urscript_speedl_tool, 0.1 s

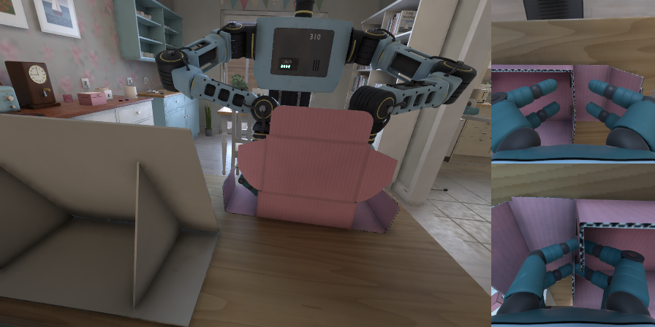R 51 299 516, -3 98 -21, 99 0 -12, 0, tips 18 3 124, 19 15 119, -19 7 117, -19 -7 116. L 278 265 520, 2 99 16, 99 0 -16, 36, tips 19 26 111, 19 -27 111, -19 -26 111, -19 26 111. Base. Camera 323, 2 38 92, 100 -5 0

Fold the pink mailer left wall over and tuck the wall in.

speedl(in_tool([0.002, -0.005, -0.001, 0.00, 0.00, 0.00]), a=5) # right
rq_move(255) # right
set_thumb([0.000, 0.000, 0.000]) # right
set_index([0.000, 0.000, 0.000]) # right
set_middle([0.000, 0.000, 0.000]) # right
set_ring([0.000, 0.000, 0.000]) # right
speedl(in_tool([-0.060, 0.172, -0.128, 0.90, -0.24, 0.25]), a=5) # left
rq_move(172) # left
set_thumb([0.000, 0.000, 0.000]) # left
set_index([0.000, 0.000, 0.000]) # left
set_middle([0.000, 0.000, 0.000]) # left
set_ring([0.000, 0.000, 0.000]) # left
set_base([0.000, 0.000, 0.00])
